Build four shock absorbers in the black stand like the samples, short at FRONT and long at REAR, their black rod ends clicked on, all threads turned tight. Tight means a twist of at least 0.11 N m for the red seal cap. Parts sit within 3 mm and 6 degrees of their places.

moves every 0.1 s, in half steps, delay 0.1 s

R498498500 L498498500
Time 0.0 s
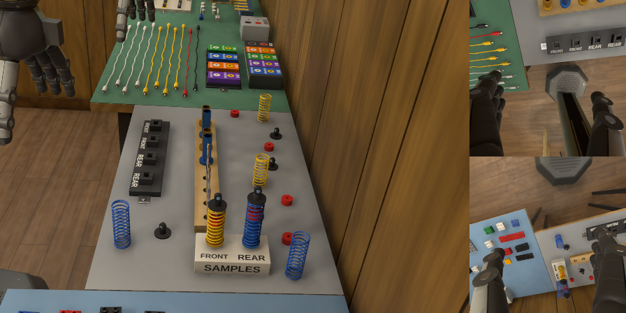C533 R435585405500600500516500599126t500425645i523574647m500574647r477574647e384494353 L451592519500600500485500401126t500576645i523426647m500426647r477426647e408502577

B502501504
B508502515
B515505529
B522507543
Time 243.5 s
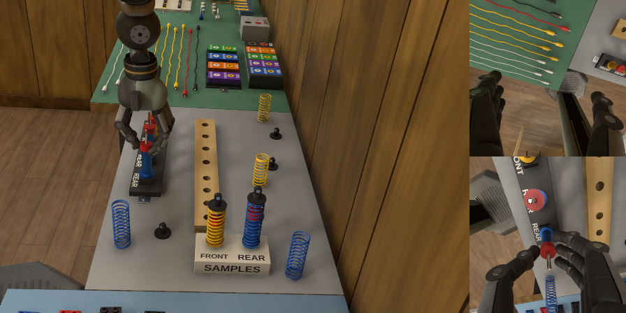C533 R467630455504600500599496490021t500480645i523515646m500519647r477515646e468518393 L447592569500600500527500404126t500576645i523426647m500426647r477426647e385502604

Rt500516493i500494497m500490496r500494497
R496498498500508500500t500514494i500495498
R496498500500546500500i500496499m500486496r500496499e502498508
R498498502500588500500t500510496m500484495
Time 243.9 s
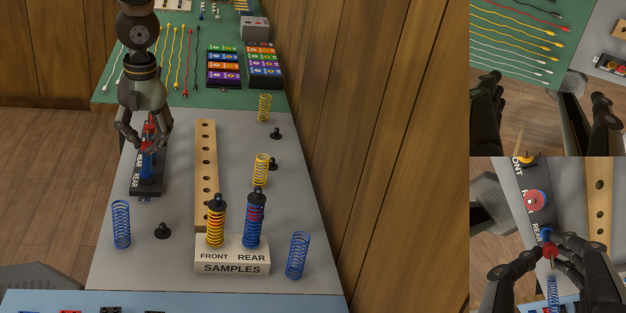C533 R467630455504600499597496477018t500485643i523510644m500521647r477510644e468518394 L447592568500600500527500404126t500576645i523426647m500426647r477426647e385502604

R500498502500610500500i500498500r500498500
R500498500500614500500e504508508
R502498500500612500500m500483495
R502498500500612500500
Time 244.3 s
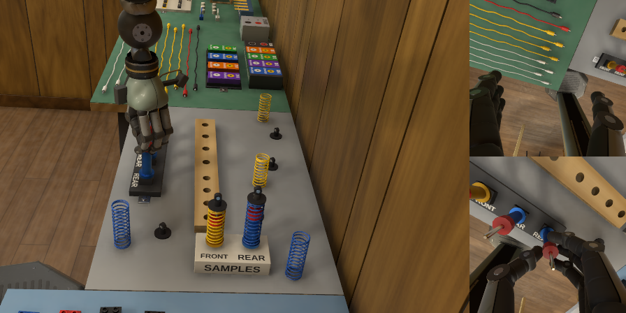C533 R467630455503600497557495418018t500485643i523509644m500521647r477508644e469519395 L447592569500600500527500404126t500576645i523426647m500426647r477426647e385502604

R502500500500612500500
R500500500500612500500
R500498498500612502500e502514492
R502498498500612502500
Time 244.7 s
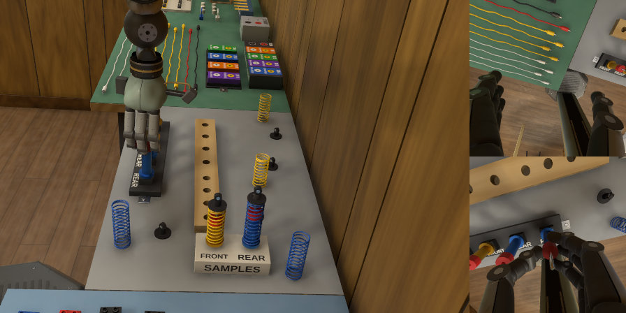C533 R468630455499600496477496403018t500485643i523508644m500520647r477508644e470523394 L447592569500600500527500404126t500576645i523426647m500426647r477426647e384502604

R502498498498612500500
R500500496498612500500e499516486
R500498496500612500500
R500498496500612500500e495512480
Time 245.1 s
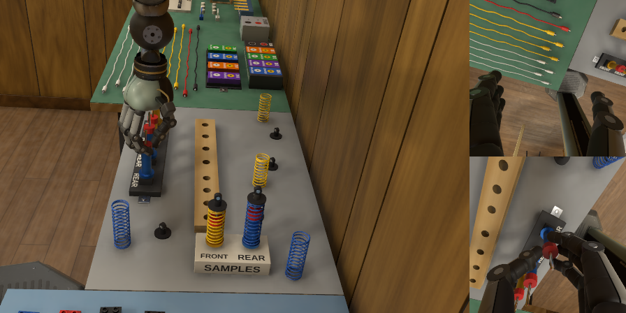C533 R468630455495600498408495461018t500485643i523508644m500520647r477508644e469527390 L447592569500600500527500404126t500576645i523426647m500426647r477426647e385502604

R498500496500614500500
R498498496500614500500
R498498496498612500500t500510497i500499500m500482494r500499500e497514484
R498500496498610500500
